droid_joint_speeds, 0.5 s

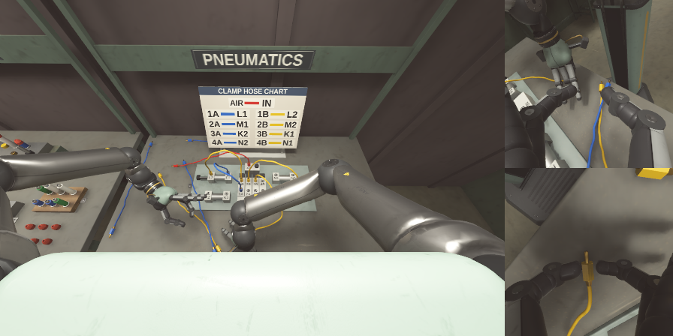R joints 56 3 -115 100 -67 -41 137, 246 40 24, 5 5 -100, 66 75 7, 15, tips 0 -18 129, 23 101 130, 0 15 130, -23 102 129. L joints 75 58 -119 90 -61 57 52, 304 248 190, -56 -72 -42, -61 70 -38, 29, tips 0 24 145, 23 -101 131, 0 -22 147, -23 -101 131. Torso joints 925. Base. Head 0 57. Camera 125 3 817, 54 0 -84, 0 -100 0

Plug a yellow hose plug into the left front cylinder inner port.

[-0.04, -0.02, -0.07, -0.10, 0.16, -0.01, -0.11, 0.88, 0.000, 0.000, 0.000, 0.000, 0.000, 0.000, 0.000, 0.000, 0.000, 0.000, 0.000, 0.000, 0.00, 0.00, 0.00, 0.00, 0.00, 0.00, 0.00, 0.76, 0.000, 0.000, 0.000, 0.000, 0.000, 0.000, 0.000, 0.000, 0.000, 0.000, 0.000, 0.000, -0.001, 0.000, 0.000, 0.000, 0.00, 0.00]
